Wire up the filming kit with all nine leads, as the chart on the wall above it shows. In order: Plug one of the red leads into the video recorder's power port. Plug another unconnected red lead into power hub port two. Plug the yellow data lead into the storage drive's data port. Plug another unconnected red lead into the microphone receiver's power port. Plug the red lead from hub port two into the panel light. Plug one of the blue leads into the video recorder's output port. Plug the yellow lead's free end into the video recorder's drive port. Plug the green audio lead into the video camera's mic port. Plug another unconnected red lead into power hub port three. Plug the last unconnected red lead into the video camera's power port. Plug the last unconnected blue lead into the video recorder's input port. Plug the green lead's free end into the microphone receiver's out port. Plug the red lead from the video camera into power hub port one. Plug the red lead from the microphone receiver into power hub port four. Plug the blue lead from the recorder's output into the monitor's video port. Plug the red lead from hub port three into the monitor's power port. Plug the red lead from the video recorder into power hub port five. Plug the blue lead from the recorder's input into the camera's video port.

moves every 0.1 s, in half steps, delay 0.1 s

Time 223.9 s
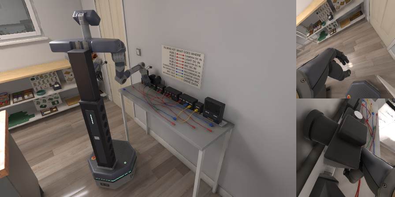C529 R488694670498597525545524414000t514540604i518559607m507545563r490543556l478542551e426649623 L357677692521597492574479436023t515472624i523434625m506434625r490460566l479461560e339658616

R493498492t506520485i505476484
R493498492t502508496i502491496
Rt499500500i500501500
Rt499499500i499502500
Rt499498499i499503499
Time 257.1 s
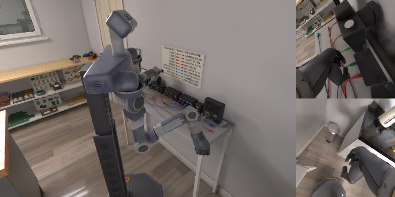C529 R559677416495597522550521416006t517532606i518562608m506543574r490540566l478539559e479657417 L506688633525596488567474431005t516467606i518438608m506456569r490459562l479460555e456634565

L490492429503524501500t501501501r500500502
L512498406504538505500m500500502r500500502
L524500388506548504500r500500502l500500502
L530500380506552504500m500500501r500500502e475542426
L531498377506554504500r500500502
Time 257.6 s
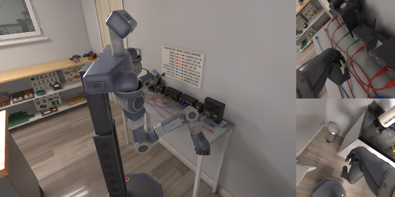C529 R559677416495597522550521416006t517532606i518562608m506543574r490540566l478539559e479657417 L507687609518597485542478412006t517468607i518438608m507457574r490460564l478460558e446643550

L532498379506554504500l501500501
L532498379507552502500e472514438
L532500379507552502500e461498459
L533500377506554500500l500501501e455484489
L533500377506554500500e458476514
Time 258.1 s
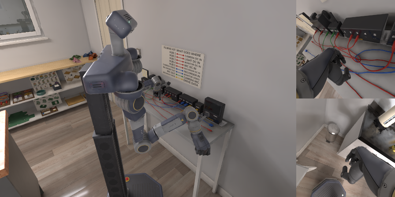C529 R559677416495597522550521416006t517532606i518562608m506543574r490540566l478539559e479657417 L516687576508599486494487401006t518468607i518438608m507457574r490460566l479460559e438649533

L531500377506554500500e469474526
L531502377506554498500e484478532
L531502377506554498500e498484535
L531500377506554498500e515492533
L531502377507552495500e525500527
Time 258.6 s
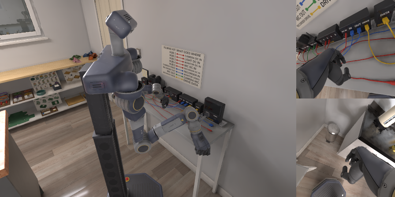C529 R559677416495597522550521416006t517532606i518562608m506543574r490540566l478539559e479658417 L526687542503600491446494416006t518468607i518438608m507457574r490460566l479461560e432643539

L530506382504552494500e533508520
L525520401502544495500e533510513
L519532425502532495500e528510507
L509528456501518497500
L502516482499508498500
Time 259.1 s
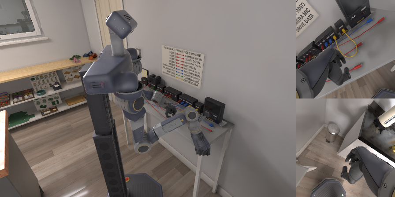C529 R559677416495597522550521416006t517532606i518562608m506543574r490540566l478539559e479658417 L533692516504600494417500444006t518468607i518438608m507457574r490460566l479461560e440645544

L500506496
L498502501500500500500
hold
hold
L503504490
L507514485
